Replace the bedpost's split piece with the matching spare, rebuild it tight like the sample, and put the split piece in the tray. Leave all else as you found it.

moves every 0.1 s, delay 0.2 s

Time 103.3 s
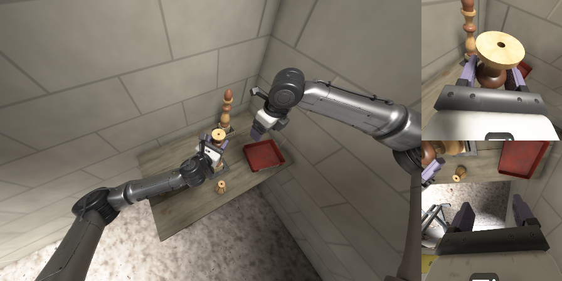C558 R545601324500600500582500558075e616561283 L509623330554518582584500445052e407625266 E496558

L500527500
L500524500
L500517500
L500509500
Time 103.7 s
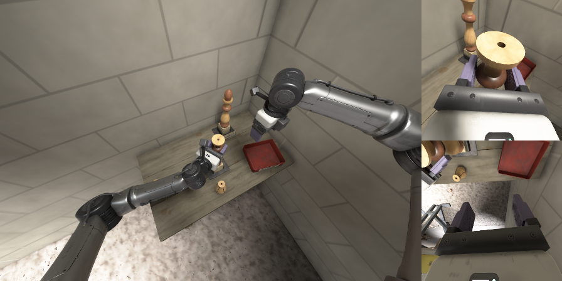C558 R545601324500600500582500558075e616561283 L509632330554518583584500446052e408629262 E496558

hold
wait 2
L499500500500500500521
hold
hold
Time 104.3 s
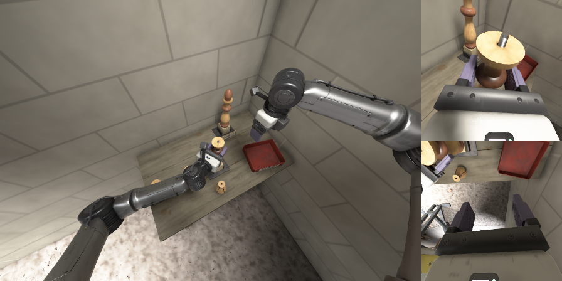C558 R545601324500600500582500558075e616561283 L509635330554518582584500445052e408631260 E496558

hold
hold
hold
R499503497500501500500 L498500497
